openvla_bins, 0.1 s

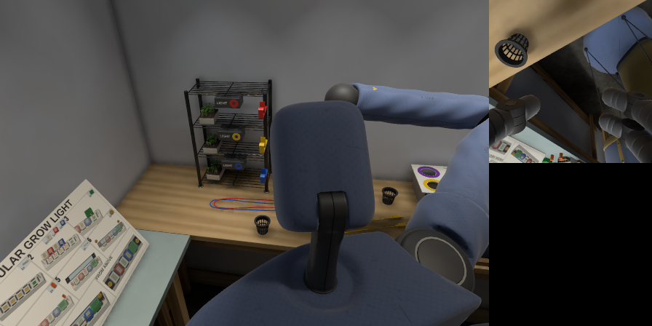R 140 133 973, -30 93 22, 69 37 -62, 67, tips 0 -45 172, 15 44 174, -15 44 174. Base. Camera 820, -5 -83 -55

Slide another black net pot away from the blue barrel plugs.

122 130 136 135 118 114 113 128 128 128 128 128 128 128 128 128 128 128 128
